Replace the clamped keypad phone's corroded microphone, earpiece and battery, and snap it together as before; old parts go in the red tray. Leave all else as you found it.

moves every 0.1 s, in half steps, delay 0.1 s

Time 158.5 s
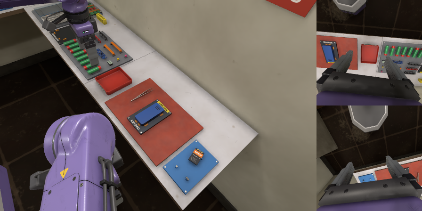C553 R475620280500600501446500584094e488548198 L446611385500600500447500585094e364568369

hold
B505500506
B518500519
B535501538
L504506508 B547502551
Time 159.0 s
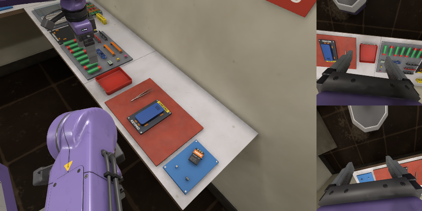C553 R476619284501600501444500583094e491548201 L444610388500600501444500583094e364568370

R506504509 L503508509 B552503556
B547502550
B535501536
B517500517
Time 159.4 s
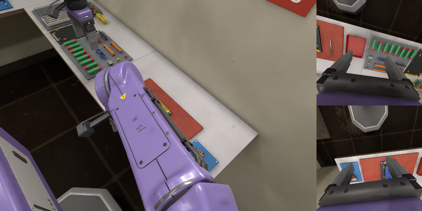C553 R486620309500600500432500574094e512548228 L439612408500600500432500574094e361568376

L498492492
L500494493
hold
hold
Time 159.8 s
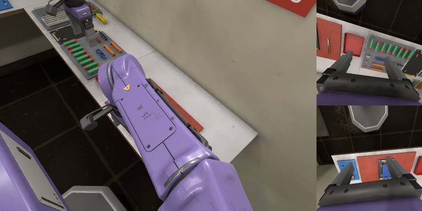C553 R486619311500600501431500572094e516548234 L437611409500600500431500572094e361568377

hold
hold
hold
R503502507500500500466 L505504496500500500460
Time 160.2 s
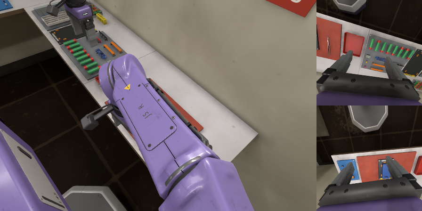C553 R487620311500600501431500572094e516548234 L438611409500600500431500573094e361568377

R506508519 L513512495500500500460
R515518539500502500500 L530526489500502500461
R521528558500504500500 L546538483500504500500
R529538582500506500500 L567554473500506500500
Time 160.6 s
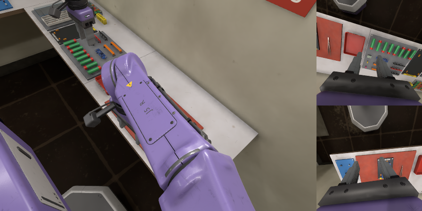C553 R488621314500600500431500573060e516549236 L440613408500600500431500573044e362568378

R535546601500506500500 L583568467500506500500
R539552616500508500500 L594578462500506500500e574502516
R542556623500508500500 L599584461500506500500
R543558626500508500500 L600584459499506497500
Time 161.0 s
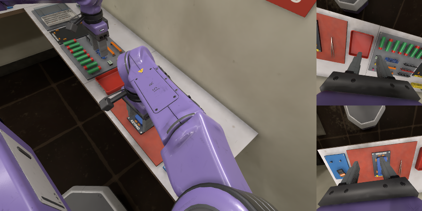C553 R493628329500600500434500575060e516552249 L452623404499600500434499575044e371567379

R540560622501508498500 L599582458499508497500
R535564601503506499500 L588574463
R526568576e486550570 L576564467499506497500
R516560545503502499500 L557548476
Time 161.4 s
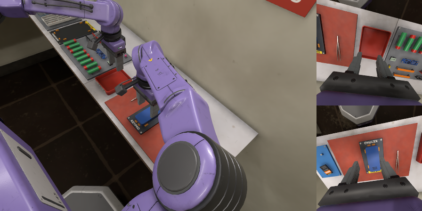C553 R499637347500600499437501578060e513560266 L467635398499600500436500577044e384568381

R508546524 L538532483
R503528509 L521516490
L511506495
L504502498500500500500
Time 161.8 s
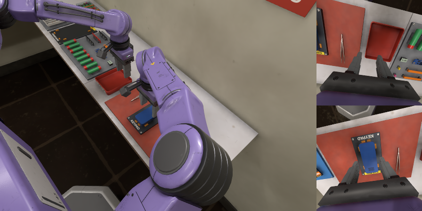C553 R500644351500600500438500578060e512565271 L473641395500600500437500578044e391569381

hold
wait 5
R500506500
R502516501
R502530501
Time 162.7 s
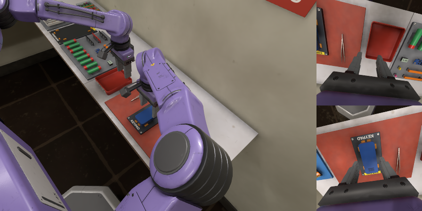C553 R500644351500600500437500578060e513565271 L473641395500600500437500578044e392569381

R502540501
R502538501
R500532500
hold
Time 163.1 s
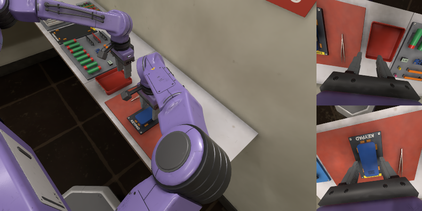C553 R501649351500600500437500578060e513568273 L473641395500600500437500578044e392569381

R500510500500502500500
hold
hold
hold
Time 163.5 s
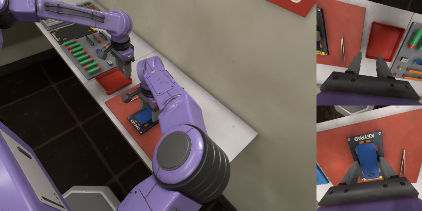C553 R501652351500600500438500578060e514569273 L473641395500600500437500578044e392569381

R500500500500500500479
hold
hold
hold
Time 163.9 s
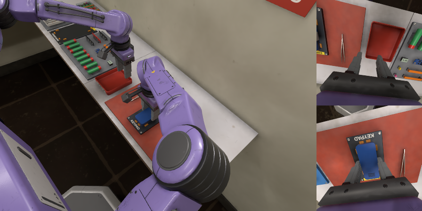C553 R501652351500600500438500579047e514569273 L473641395500600500437500578044e392569381

hold
R498500499500500500491
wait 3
R498494499
R498488499
R498480499
R500470500
R501450498
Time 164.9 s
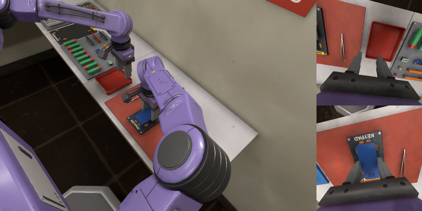C553 R501651352500600500438500579047e514569273 L473641395500600500437500578044e392570381

R511446495
R545456487
R582472476
R616492465
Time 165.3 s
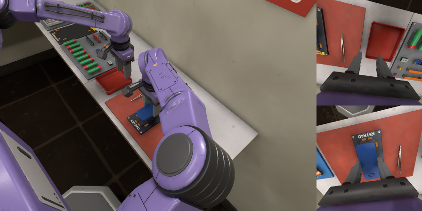C553 R503643351500600500438500578047e513566271 L473641395500600500437500578044e392569381

R634508460e541510458
R634526460e539518464
R618544465e536526472
R583558474e529532486
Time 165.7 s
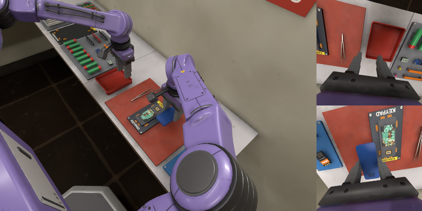C553 R523645345500600500438500578047e520567265 L473641395500600500437500578044e392569381

R549566485e521532497 L500500500
R520558492 Le499506504
R507544497
hold
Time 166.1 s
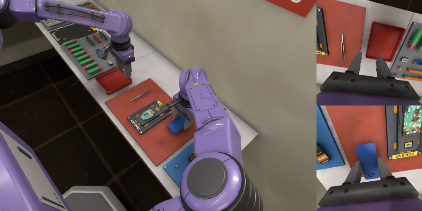C553 R531654343500600500438500579047e523572263 L473641395500600500437500578044e392569381

hold
hold
hold
R500500500500500500513
hold
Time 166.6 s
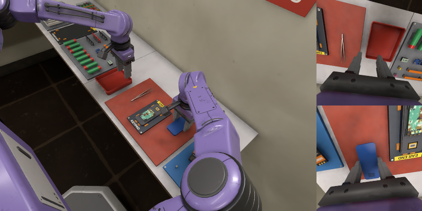C553 R531656342500600500438500579047e524573264 L473641395500600500437500578044e392570382

hold
hold
L501500498
R500492500 L504500491
R500480500 L511500481
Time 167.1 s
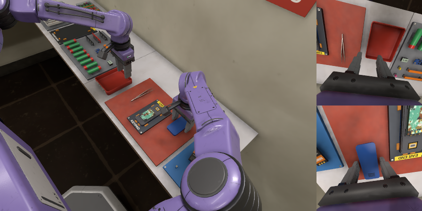C553 R531656343500600500438500579060e524573264 L473641395500600500437500578044e392570382

R499458497 L521502461
R501440491 L533504440
R508434464 L546506415e546486483
R516438431 L556508393e557484476
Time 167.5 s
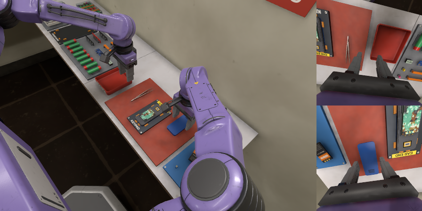C553 R531650342500600500438500578060e523571263 L476641389500600500437500578044e394569381

R523452399 L563508379500502500500e568484471
R527464383 L569508370e577484465
R524476386 L569508370e580486460
R520484400499500502500 L568510372e581488456
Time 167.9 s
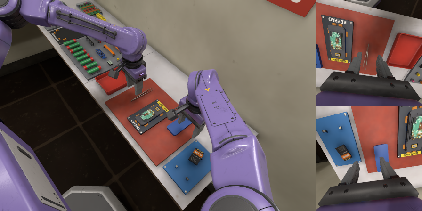C553 R535642328501600500438500578060e526565250 L486642372500600500438500578044e404566377

R515490425 L560510386e574492456
R510494446 L552508402e564496459
L541506426e549498468
L528504449e533500476
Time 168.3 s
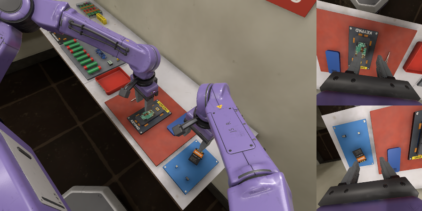C553 R537641316500600500438500578060e528562237 L496644354500600500438500578044e416565370

L516502470e519500486
hold
hold
hold
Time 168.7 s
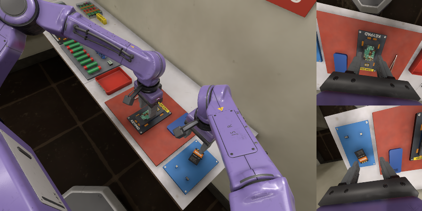C553 R537641315500600500438500578060e528562235 L498644349500600500438500578044e420565367

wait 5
L499506502
L499514502
L499528502
L498536499
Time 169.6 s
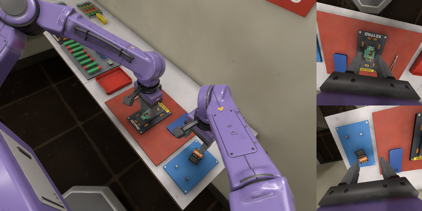C553 R537641315500600500438500578060e528562235 L498645349500600500438500578044e420565367

L498536499
L500528500
L500518500
hold
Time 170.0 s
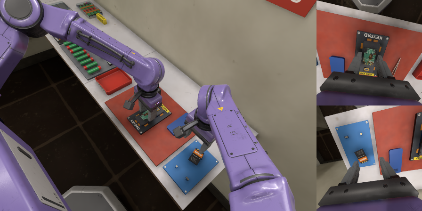C553 R537641315500600500438500578060e528562235 L498650349500600500438500578044e421567368

hold
hold
L500500500500500500483
hold
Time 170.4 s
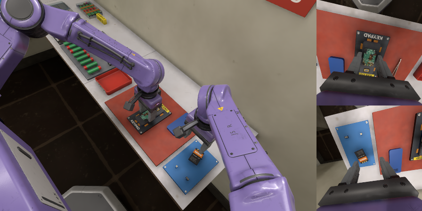C553 R537641315500600500438500578060e528562235 L498651349500600500438500578041e421567368

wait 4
L500494500
L500486500
L500470500e492492502
L497456505
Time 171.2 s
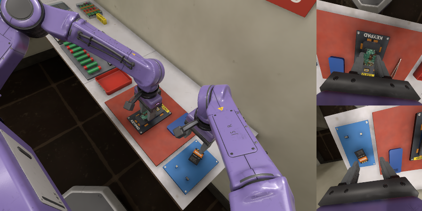C553 R537641315500600500438500578060e528562235 L498651349500600500438500578033e421567368

R494500505 L481452524
R485502514 L463456550
R470504530 L443472580e429492536
R451506547 L427488600e415502546
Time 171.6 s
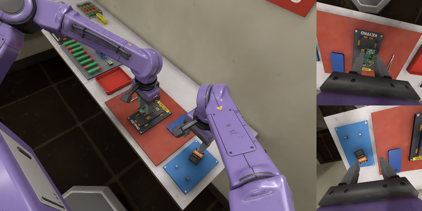C553 R536641316500600500438500578060e528562236 L495644353500600500438500578033e418565369

R432510568 L419500612e410512550
R415512585 L416506617e407516548
R404516594 L415508618e407520543
R398516600 L415508618e409524537
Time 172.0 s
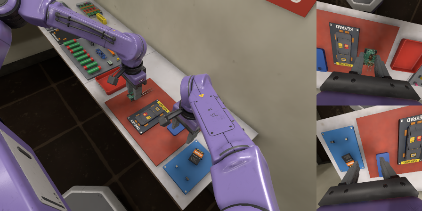C553 R526642326500600500438500578060e526562245 L483643370500600500438501578033e404565376

R394516602 L414508616502500501500e411526531
R398514600 L418508613e417528526
R408514590 L426508602
R421512577 L436508587
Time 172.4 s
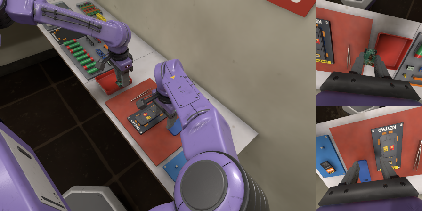C553 R511645342500600499438501578060e520564260 L471644388500600500438500578033e390569381

R439508558 L453506565
R459506540 L467504545
R477502523
L492500512
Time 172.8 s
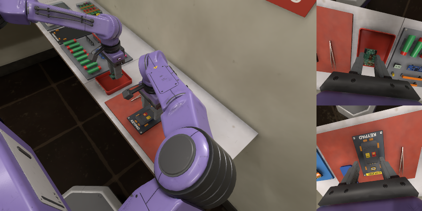C553 R501646350500600499438500578060e514567271 L463645398500600500438500578033e383572383

hold
hold
R500500500
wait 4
R500506500 L498508499
R500514500 L498522499
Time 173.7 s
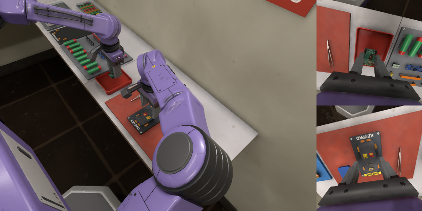C553 R501646351500600500438500578060e514567272 L463645399500600500438500578033e382572383

R500528500 L498544499
R500536500500498500500 L499560497e505526511
R500536500 L501560498
R498530499 L501548498
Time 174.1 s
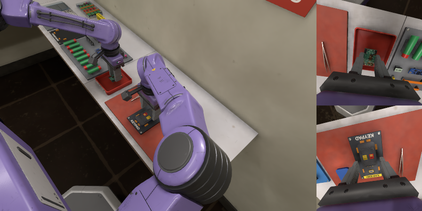C553 R501650351500600500438500578060e514569273 L462652399500600500438500578033e383574384

R498518499 L500530500
hold
hold
hold
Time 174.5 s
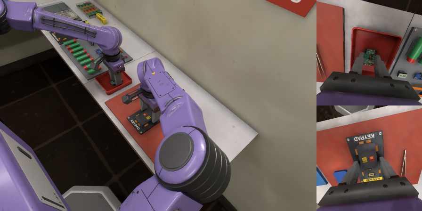C553 R501653351500600500437500578060e515570273 L462657399500600500438500578033e383577385

hold
R500500500500500500480
hold
R500500500
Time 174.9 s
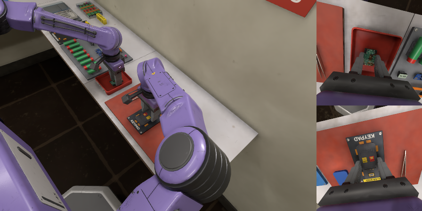C553 R501653351500600500437500578047e515570273 L462657399500600500438500578033e383577385

Re494494501
L500500500500500500510
L500500500500500500509
hold
hold
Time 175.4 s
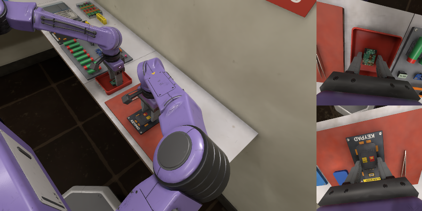C553 R501653351500600500437500578047e514570273 L462657399500600500438500578043e383577385

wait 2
R500494500 L500492500
R500490500 L500482500
R500482500 L500464500
R500474500 L502448497500500500473
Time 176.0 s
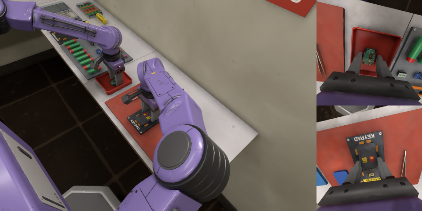C553 R501653351500600500437500578047e514570273 L462656399500600500438500578042e383576385

R500458500 L516432494
R502440494 L532424488
R508450464 L548434482e539476488
R518462435 L558452482
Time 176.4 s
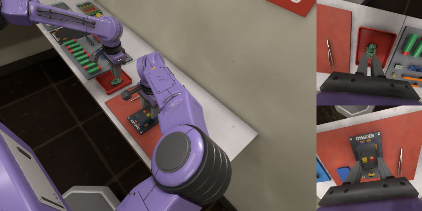C553 R501647351500600500437500578047e513568272 L465646398500600500438500578015e384573383

R529480401 L552472484
R534496378 L538482487
R533520373 L523490491
R531540383
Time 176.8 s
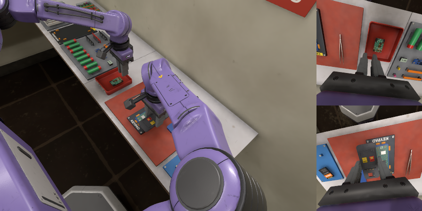C553 R505644337500600501437499578047e519562261 L472641396500600500438500578015e391570382

R520558417e528504444
R511566452
R505558479
R500542493
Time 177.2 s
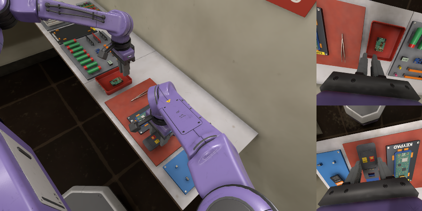C553 R508652325500600500437500578047e524562250 L473641395500600500438500578015e392570382

R501524498
hold
hold
hold
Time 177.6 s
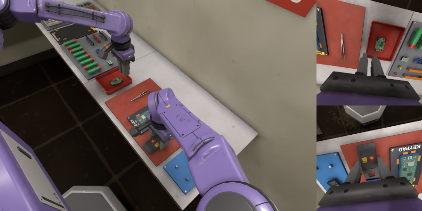C553 R508656324500600500437500578047e525564251 L473641395500600500438500578015e392570382

R500500500500500500511
hold
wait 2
L501498498
R498492499 L504500491
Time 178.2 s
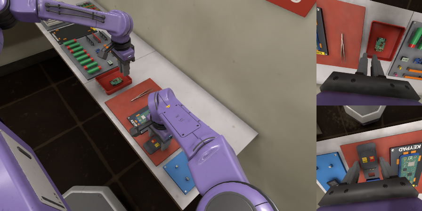C553 R508656324500600500437500578058e525564251 L473641395500600500438500578015e392570382

R500480500 L509502480
R501456498 L516504458
R511436495500500500492 L523506434
R541432487 L535508405e532484485
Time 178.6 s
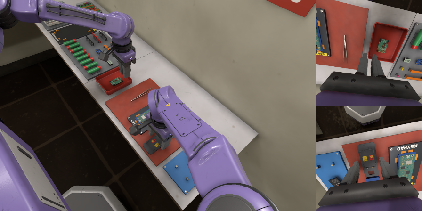C553 R508653324500600500437500578058e525563250 L475641392500600500438500578015e393569381

R576438477 L543510384e545482480
R607454467 L550512370e556482475
R621468461 L554514360e566480467
R618478462 L554514360e571480464
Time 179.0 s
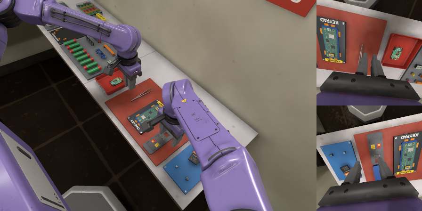C553 R519643321500600500437500578050e525560243 L481643375500600501438499578015e399567378

R603486466 L553514362e574482459
R577490475 L547512375498500499500e569486460
R556494482 L540512392e560490461
R531496490 L529508418
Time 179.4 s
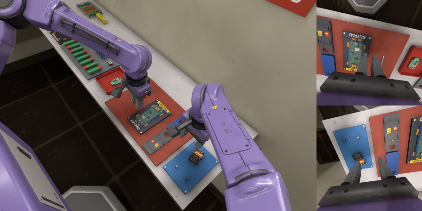C553 R535641316499600500437500578050e528561236 L489645355500600501438499578015e410564372

L519506443
hold
L506500485
hold
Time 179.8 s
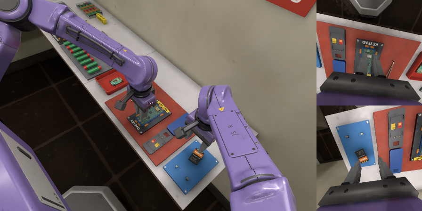C553 R538641315500600500437500578050e528562235 L493646346500600500438500578015e417563368

hold
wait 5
L500506500
L500516500
L500528500
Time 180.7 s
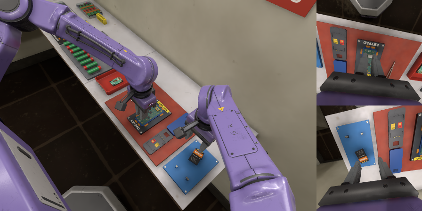C553 R537641315500600500437500578050e528562235 L493646345500600500438500578015e417563368

L500538500
L499536502
L499530502
hold
